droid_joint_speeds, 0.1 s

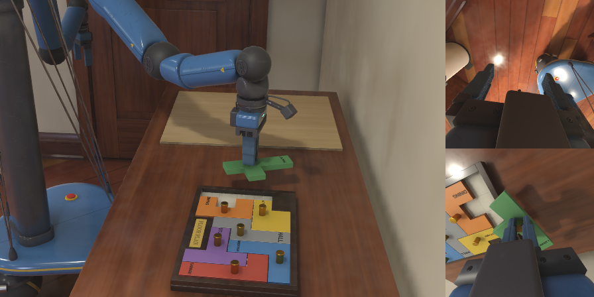R joints 83 53 56 0 -109 150, 163 -833 829, 1 0 -100, 79 61 1, 15. L joints 48 4 111 0 -115 -48, 325 486 693, 0 0 -100, 0 -100 0, 94. Torso joints 512. Base. Camera -593 -1743 1424, 54 72 -44, 81 -59 2

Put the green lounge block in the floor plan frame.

[0.31, 0.11, -0.29, 0.01, 0.18, 0.58, 1.00, 0.00, 0.00, -0.01, 0.00, 0.00, 0.00, 0.00, 0.001, 0.000, 0.000, 0.00]
